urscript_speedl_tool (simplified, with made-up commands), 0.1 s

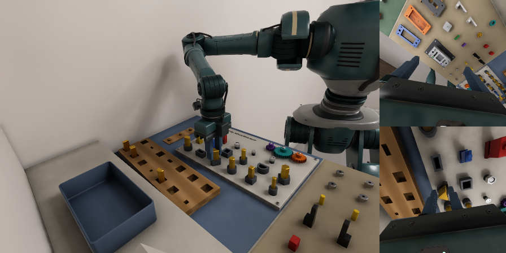R 46 368 547, 1 100 0, 73 -1 68, 28. L 475 149 194, 0 100 0, -95 0 30, 110. Base. Camera 420, -4 44 90, 100 8 0

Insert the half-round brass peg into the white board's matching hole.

right: speedl(in_tool([0.000, -0.009, -0.130, 0.00, 0.00, 0.00]), a=5)
right: rq_move(190)
left: speedl(in_tool([0.000, 0.000, 0.000, 0.00, 0.00, 0.00]), a=5)
left: rq_move(0)
set_base([0.000, 0.000, 0.00])
